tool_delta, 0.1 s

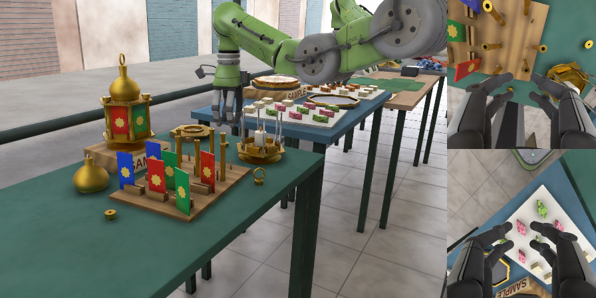R 409 221 1345, 0 100 0, -95 0 -30, 28, tips 19 -22 146, 18 22 146, -18 22 146, -18 -22 146. L 13 264 972, 0 100 0, 32 0 95, 28, tips 18 22 147, 18 -22 146, -18 -22 146, -18 22 146. Base. Camera 422, 0 34 94, 100 0 0

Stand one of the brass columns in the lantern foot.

R500500499500500500501t499500500i500500500m500501500r500500500 L498505512499500501501t500500500i500500500m500500500r500500500 B500500500
